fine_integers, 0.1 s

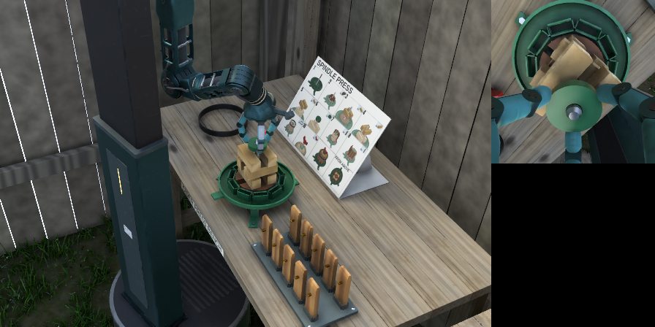R 175 -225 213, -3 1 -100, -100 9 3, 52, tips 0 -33 152, 31 18 154, -30 17 154. Base. Camera -806 -1302 1302, 51 59 -63, 76 -65 1
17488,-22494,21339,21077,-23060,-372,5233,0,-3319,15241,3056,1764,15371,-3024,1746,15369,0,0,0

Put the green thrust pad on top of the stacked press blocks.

17487,-22501,20233,21075,-23046,-350,3739,0,-2597,15042,2267,1321,15151,-2243,1307,15148,12,0,0
